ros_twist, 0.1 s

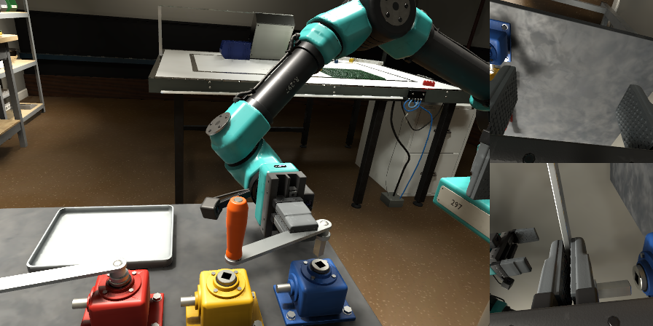R 683 88 930, -5 100 0, 0 0 -100, 5. L 564 262 1052, 0 0 -100, 0 100 0, 94. Camera 848 425 1176, -23 -89 -40, -97 21 7

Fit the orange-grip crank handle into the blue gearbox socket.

right_twist: {linear: {x: -0.005, y: 0.021, z: -0.008}, angular: {x: 0.00, y: 0.01, z: -0.17}}
right_gripper: {position: 0.000}
left_twist: {linear: {x: 0.000, y: -0.001, z: 0.000}, angular: {x: 0.00, y: 0.00, z: 0.00}}
left_gripper: {position: 0.094}
